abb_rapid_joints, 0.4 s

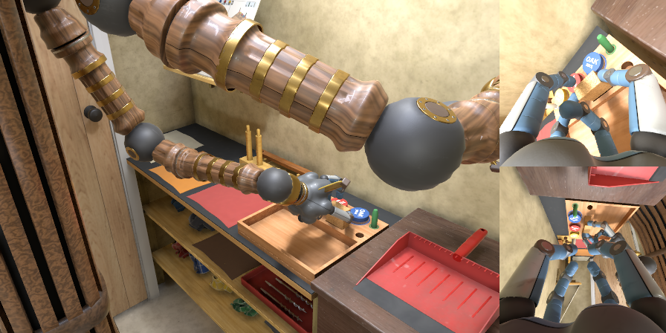R joints 72 67 -87 83 107 -87 -132, 643 -412 1089, -7 64 -76, -76 46 46, 35, tips 0 -28 179, 28 0 179, 0 27 179, -27 0 179. L joints -18 21 -58 81 -37 -83 164, 594 -227 901, 81 7 -58, 1 -99 -11, 55, tips 0 51 178, 32 0 179, -1 -23 184, 26 0 114. Torso joints 521. Base. Camera -171 -857 1531, 54 71 -46, 78 -63 -5
T_ROB_R: MoveAbsJ [72.4,67.2,-87.2,82.7,106.9,-87.2,-132.3], vmax, fine, tool0;
T_ROB_R: g_MoveTo 35.3;
T_ROB_R: Set_thumb [0.0,-27.6,179.0];
T_ROB_R: Set_index [27.7,0.0,179.1];
T_ROB_R: Set_middle [-0.1,27.3,178.6];
T_ROB_R: Set_ring [-27.5,-0.1,178.9];
T_ROB_L: MoveAbsJ [-17.7,20.6,-57.7,81.4,-36.5,-82.7,164.1], vmax, fine, tool0;
T_ROB_L: g_MoveTo 54.8;
T_ROB_L: Set_thumb [0.0,51.2,177.8];
T_ROB_L: Set_index [31.9,0.0,178.9];
T_ROB_L: Set_middle [-1.0,-23.2,184.1];
T_ROB_L: Set_ring [26.0,0.0,113.7];
Set_torso [520.8];
Set_base [0.0,0.0,0.0];

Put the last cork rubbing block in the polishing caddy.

T_ROB_R: g_MoveTo 35.2;
T_ROB_R: Set_thumb [0.0,-27.9,178.3];
T_ROB_R: Set_index [27.4,0.0,178.4];
T_ROB_R: Set_middle [-0.1,26.6,178.6];
T_ROB_R: Set_ring [-27.0,-0.1,178.1];
T_ROB_L: MoveAbsJ [-16.7,19.6,-57.7,81.9,-37.0,-80.8,164.7], vmax, fine, tool0;
T_ROB_L: g_MoveTo 39.8;
T_ROB_L: Set_thumb [0.0,42.5,175.4];
T_ROB_L: Set_index [31.8,0.0,178.9];
T_ROB_L: Set_middle [-0.9,-9.7,178.3];
T_ROB_L: Set_ring [26.1,0.0,113.7];
Set_base [0.0,0.1,0.0];
